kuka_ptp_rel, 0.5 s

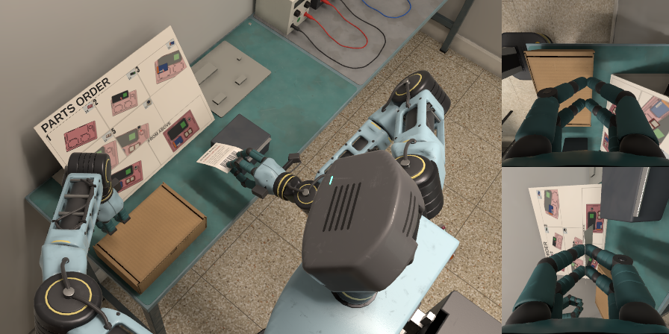R joints 59 69 -115 136 -36 -74 -68, 437 -224 161, 94 0 -34, -34 0 -94, 0, tips 18 -6 130, 19 5 131, -19 5 130, -19 -5 130. L joints 92 14 -111 66 100 -72 -131, 553 73 148, 0 0 -100, 100 -1 0, 0, tips 19 8 130, 19 -5 130, -19 -7 130, -19 7 130. Torso joints 772. Base. Camera 43 306 1247, 28 -43 -86, -77 -64 6

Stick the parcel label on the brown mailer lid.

R: PTP_REL {A1 -4.15, A2 -32.26, A3 7.60, A4 -14.89, A5 9.56, A6 -15.74, A7 -6.31}
R: GRIP(0.2)
L: PTP_REL {A1 -1.70, A2 -3.16, A3 -0.27, A4 -2.20, A5 -0.55, A6 0.97, A7 1.28}
L: GRIP(0.1)
